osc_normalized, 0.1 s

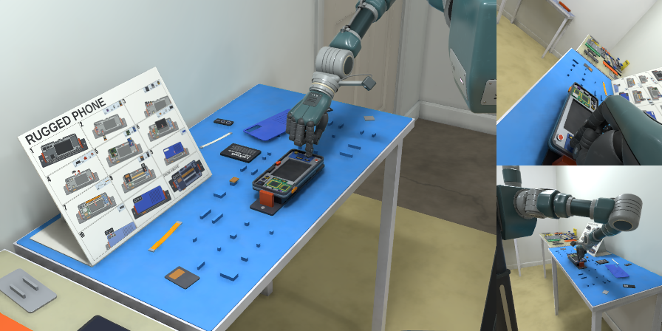R 384 -128 54, 11 19 -98, 51 83 22, 0, tips 21 44 80, 17 46 124, 6 44 74, -10 40 66, -22 39 60. Base. Camera 423 1212 799, 7 -86 -50, -100 -6 -3

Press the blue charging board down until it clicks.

[0.001, 0.001, -0.012, 0.000, 0.000, 0.000, 1.00, 0.000, 0.000, 0.000, 0.000, 0.000, 0.000, 0.000, 0.000, 0.000, 0.000, 0.000, 0.000, 0.000, 0.000, 0.000, 0.000, 0.000, 0.000]
